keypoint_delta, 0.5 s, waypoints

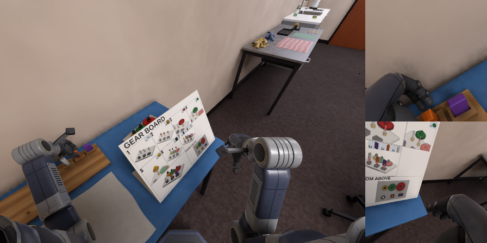R 183 467 273, 0 100 0, 0 0 100, 96, tips 15 -12 123, 21 106 124, 4 106 125, -13 107 122, -28 104 102. L -509 578 356, 14 98 16, 73 0 -68, 32, tips 15 -23 125, 24 -71 125, 6 -71 126, -10 -40 66, -21 -39 59. Base. Head 0 46. Camera 1477, 0 72 70, 100 0 0

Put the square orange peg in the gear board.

R500500500 L500500500486500513514500487t500490500i500509500m500511500l500500500 B500500500
